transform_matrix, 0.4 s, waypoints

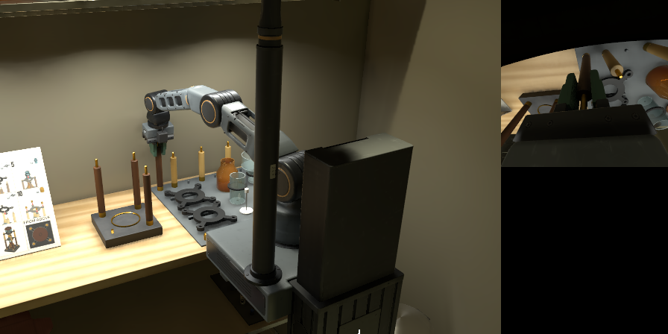R 712 113 158, 17 0 -99, 0 -100 0, 21. Base. Camera -929 735 880, 78 -47 -41, -51 -86 2
matrix: 0.985 0.000 0.172 0.712 0.000 -1.000 0.002 0.113 0.172 -0.002 -0.985 0.158; gripper: 0.021
base: 0.000 0.000 0.000

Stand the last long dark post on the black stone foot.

matrix: 0.985 0.017 0.173 0.707 0.017 -1.000 0.005 0.116 0.173 -0.002 -0.985 0.232; gripper: 0.000
